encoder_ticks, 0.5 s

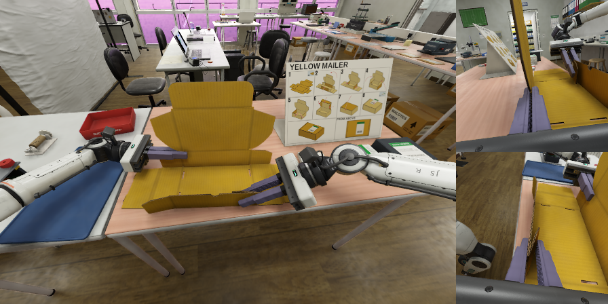R joints 78 58 -97 115 -54 37 -64, 386 -42 837, -3 83 -56, 100 5 1, 16. L joints 55 48 -68 65 -20 72 -102, 531 144 864, 4 -99 -9, -100 -4 3, 2. Torso joints 267. Base. Head 0 44. Camera 152 0 1240, 72 0 -70, 0 -100 0
2936,2710,946,3355,1435,2474,1322,16,2670,2589,1275,2785,1822,2866,889,2,267,0,0,2048,2049,2550

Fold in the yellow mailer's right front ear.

2935,2708,949,3348,1442,2484,1316,44,2668,2587,1275,2782,1822,2867,887,0,267,0,0,2048,2050,2550
